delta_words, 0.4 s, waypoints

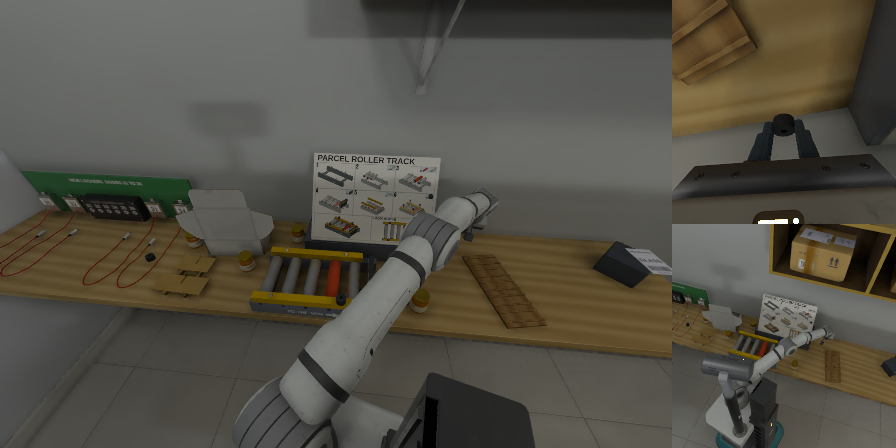R 470 622 744, 14 87 48, -96 1 26, 28. Base. Head -70 39. Camera 698, 0 63 78, 100 0 0

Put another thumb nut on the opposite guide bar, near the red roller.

R left 51 up 53 near 67 tipnear 2 ccw 24 close 27 B500500500 E501500
